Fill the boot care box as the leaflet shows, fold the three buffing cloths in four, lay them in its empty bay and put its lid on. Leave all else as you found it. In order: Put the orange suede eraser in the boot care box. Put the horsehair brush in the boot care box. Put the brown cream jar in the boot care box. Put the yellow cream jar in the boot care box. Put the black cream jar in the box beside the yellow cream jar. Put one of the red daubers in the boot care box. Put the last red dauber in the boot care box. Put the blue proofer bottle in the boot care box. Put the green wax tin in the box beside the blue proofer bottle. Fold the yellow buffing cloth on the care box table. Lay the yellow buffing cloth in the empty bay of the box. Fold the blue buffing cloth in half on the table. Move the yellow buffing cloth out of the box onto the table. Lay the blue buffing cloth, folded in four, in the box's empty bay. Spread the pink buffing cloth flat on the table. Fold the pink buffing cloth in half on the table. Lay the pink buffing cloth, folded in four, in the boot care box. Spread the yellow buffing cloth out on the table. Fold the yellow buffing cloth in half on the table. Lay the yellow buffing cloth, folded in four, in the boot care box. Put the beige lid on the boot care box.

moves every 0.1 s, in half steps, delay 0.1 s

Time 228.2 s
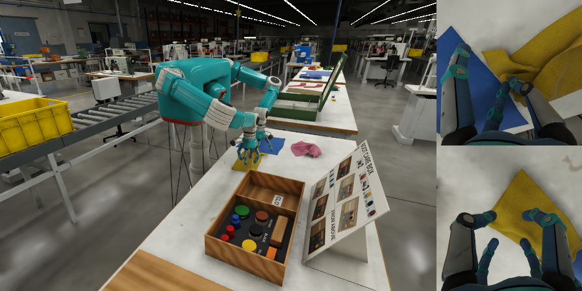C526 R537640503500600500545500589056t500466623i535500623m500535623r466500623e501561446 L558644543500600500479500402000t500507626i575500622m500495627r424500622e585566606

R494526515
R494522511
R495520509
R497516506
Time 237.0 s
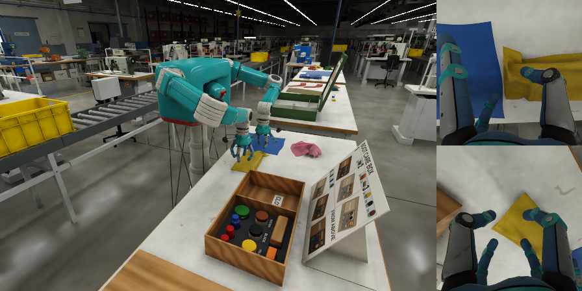C526 R527630493500600501545500589058t500465623i536500623m500536623r464500623e491552435 L562636542500600501531500405050t500532623i591500613m500468623r404500608e586564607

R465486459 L490494501498468500500
R464486457 L490494501498468500500
R462486454498500500500 L490494503500468500500
R462486454 L488494500500468500500
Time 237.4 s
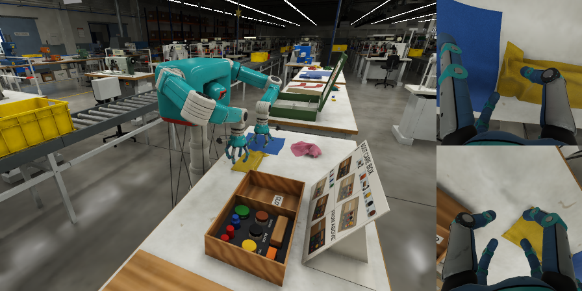C526 R519627484500600500545500589058t500465623i536500623m500536623r464500623e480548428 L560635542500600500553500415050t500532623i591500613m500468623r404500608e586566608

R464486455 L490496501500468500500
R464486457 L490496501500468500500
R465486459e450470483 L490494503500468500500
R467488461 L488494502500468500500
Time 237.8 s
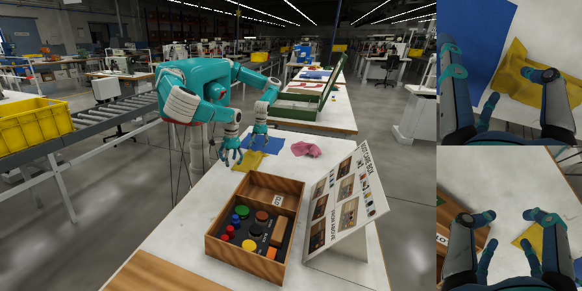C526 R511625474500600500545500589058t500465623i536500623m500536623r464500623e468542424 L558635542500600500572500431050t500532623i591500613m500468623r404500608e585568608

R471488464 L490494501500470500500
R474490468 L490494501500472498500
R478492473 L490494501500474498500
R483492479 L492496501500478500500
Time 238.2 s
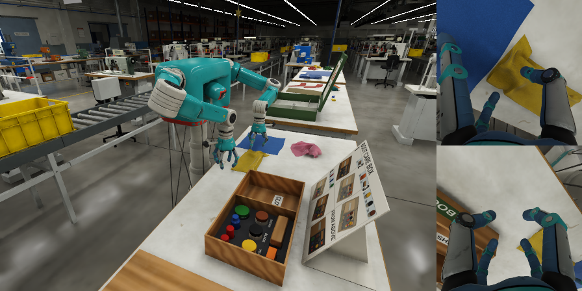C526 R506623468500600500545500589058t500465623i536500623m500536623r464500623e461539422 L556634542500600501584500446050t500532623i591500613m500468623r404500608e585569608

R484492484 L494496501500482500500
R489494488 L496496501500486500500
R493496493 L496498501500492500500
L498498502
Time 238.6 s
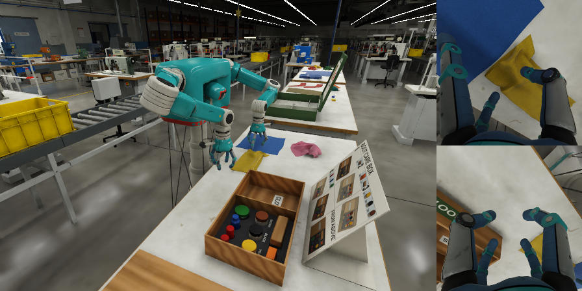C526 R504622464500600500545500589058t500465623i536500623m500536623r464500623e455536421 L555634542500600501591500457050t500532623i591500613m500468623r404500608e584571608

R498498500
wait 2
L500496500
R498496502e500502500 Le504496499
Re498504500 Le506502499
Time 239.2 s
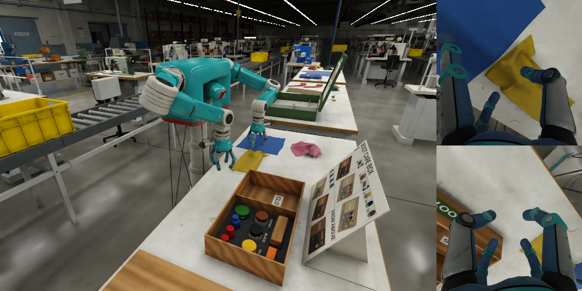C526 R503622464500600500545500589058t500465623i536500623m500536623r464500623e455536421 L555634542500600501590500457050t500532623i591500613m500468623r404500608e584571608

R498496500e494508499 Le506510499
Re492510501 L498494500e506512499
Re492512501 Le506514499
Re492516501 Le508518499
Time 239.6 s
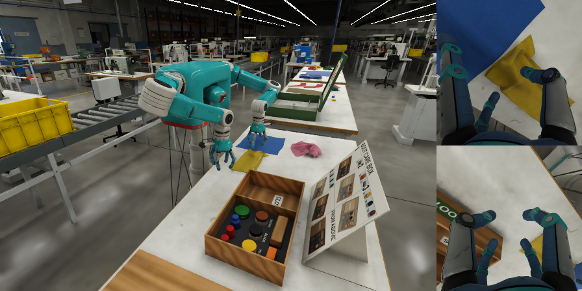C526 R503622464500600500545500589058t500465623i536500623m500536623r464500623e454538421 L555634542500600501590500457050t500532623i591500613m500468623r404500608e585572607

Re490518501 Le508520499
Re490518501 Le508520499
Re490518503 L500496500500498500500e508518499
Re490520503 Le508520497
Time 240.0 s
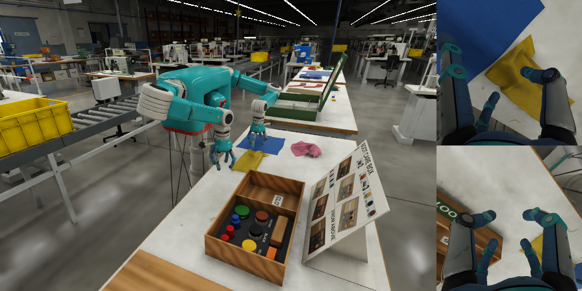C526 R503622464500600500546500589058t500465623i536500623m500536623r464500623e451542422 L555634542500600501591500458050t500532623i591500613m500468623r404500608e587577607

Re490520503 L498498500500500500500e506520497
Re492518503 Le506518497
Re494516501 Le506514497
Re496514501 Le504512499
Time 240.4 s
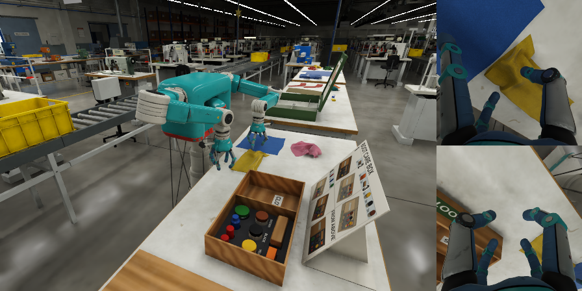C526 R503622464500600500546500589058t500465623i536500623m500536623r464500623e449545422 L555634542500600501591500458050t500532623i591500613m500468623r404500608e588580606

R498498502e496510501 Le502510498
R498500502 L498500502
L498500502
hold
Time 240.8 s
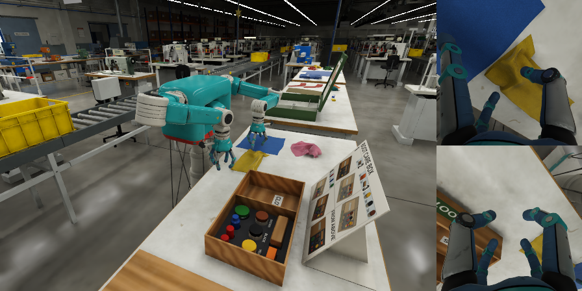C526 R503622464500600500545500589058t500465623i536500623m500536623r464500623e448548422 L555634542500600501591500458050t500532623i591500613m500468623r404500608e589582606

hold
hold
R498498500 L500506502t500502500m500499500
L501514504t500504500m500496500
L503522508
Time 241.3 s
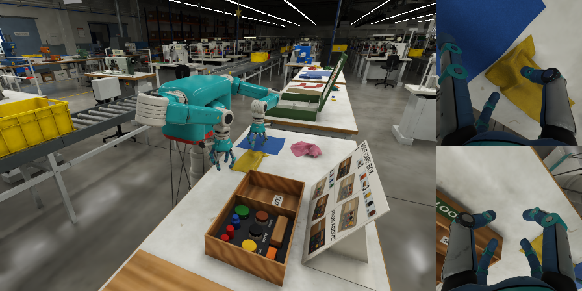C526 R503622464500600500545500589058t500465623i536500623m500536623r464500623e448548422 L555635542500600501591500458051t500532623i591500613m500468623r404500608e589582606

L503528508
L503530510498500500500
L505530511
L503528508
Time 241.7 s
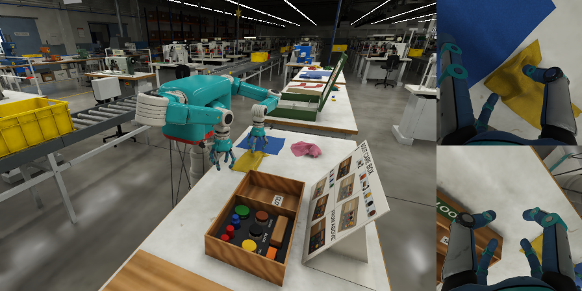C526 R503622464500600500546500589058t500465623i536500623m500536623r464500623e448548422 L556642544500600500591500458058t500535623i591500613m500465623r404500608e588587610

L501524506
L501516504
L502510502
L500508502
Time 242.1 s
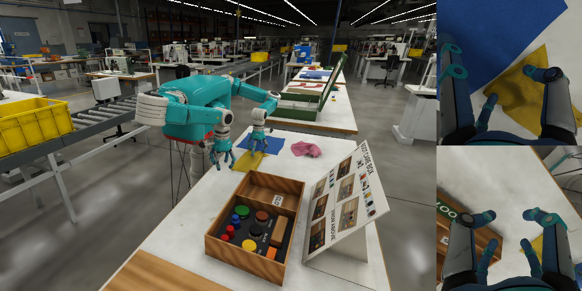C526 R503622464500600500546500589058t500465623i536500623m500536623r464500623e448548422 L556646545500600500591500458058t500535623i591500613m500464623r404500608e588589611

L498508502
L498506500
L498506500
hold
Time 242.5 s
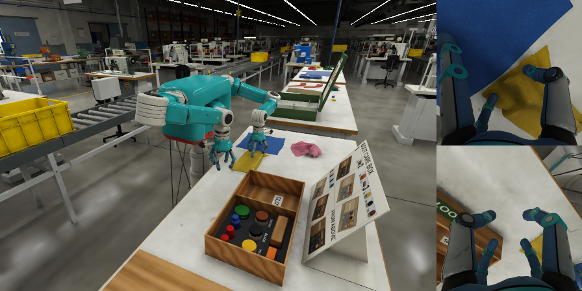C526 R503622464500600500546500589058t500465623i536500623m500536623r464500623e448548422 L556648545500600500591500458058t500535623i591500613m500465623r404500608e588590611

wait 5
L500502502m500499501
hold
hold
L500504500
hold
L498502502500500500500m500499501
hold
Lt500496500i505500495m500503501
Lt500495500m500505500
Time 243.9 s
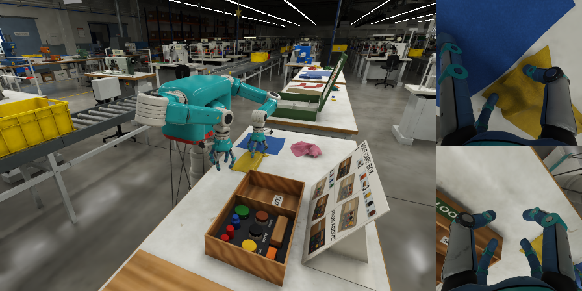C526 R503622464500600500546500589058t500465623i536500623m500536623r464500623e448548422 L556648545500600500591500458057t500536623i591500613m500465623r404500608e588590611

Lt500495500
L500504500t500495500m500505500
Lt500495500m500505500
Lt500495500
